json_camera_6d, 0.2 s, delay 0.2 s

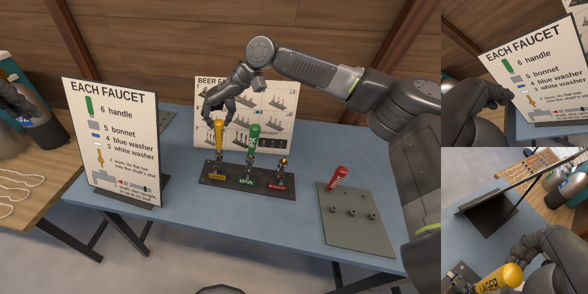R -3 -73 575, 1 70 71, -100 -1 2, 23, tips 14 29 123, 24 68 125, 6 67 125, -10 40 63, -21 40 57. L -323 -20 293, 0 70 72, 16 71 -69, 96, tips 15 12 123, 21 -106 124, 4 -106 125, -13 -107 122, -28 -104 102. Base. Head -9 45. Camera 618, 0 -70 -72
{"right": {"position": [-0.003, -0.073, 0.575], "rotation": [-0.023, 0.715, -0.699, -1.000, -0.011, 0.022], "gripper": 0.023, "thumb": [0.014, 0.029, 0.123], "index": [0.024, 0.068, 0.125], "middle": [0.006, 0.067, 0.125], "ring": [-0.010, 0.040, 0.063], "little": [-0.021, 0.040, 0.057]}, "left": {"position": [-0.323, -0.020, 0.293], "rotation": [0.987, -0.119, 0.112, 0.163, 0.705, -0.690], "gripper": 0.096, "thumb": [0.015, 0.012, 0.123], "index": [0.021, -0.106, 0.124], "middle": [0.004, -0.106, 0.125], "ring": [-0.013, -0.107, 0.122], "little": [-0.028, -0.104, 0.102]}, "base": [0.000, 0.000, 0.000], "head": [-0.163, 0.794]}

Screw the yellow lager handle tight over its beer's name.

{"right": {"position": [-0.004, -0.072, 0.574], "rotation": [-0.669, 0.534, -0.517, -0.743, -0.477, 0.469], "gripper": 0.008, "thumb": [0.020, 0.060, 0.111], "index": [0.021, 0.051, 0.120], "middle": [0.006, 0.050, 0.119], "ring": [-0.010, 0.040, 0.059], "little": [-0.020, 0.041, 0.054]}, "left": {"position": [-0.323, -0.020, 0.293], "rotation": [0.987, -0.119, 0.112, 0.164, 0.705, -0.690], "gripper": 0.096, "thumb": [0.015, 0.012, 0.123], "index": [0.021, -0.106, 0.124], "middle": [0.004, -0.106, 0.125], "ring": [-0.013, -0.107, 0.122], "little": [-0.028, -0.104, 0.102]}, "base": [0.000, 0.000, -0.001], "head": [-0.164, 0.794]}
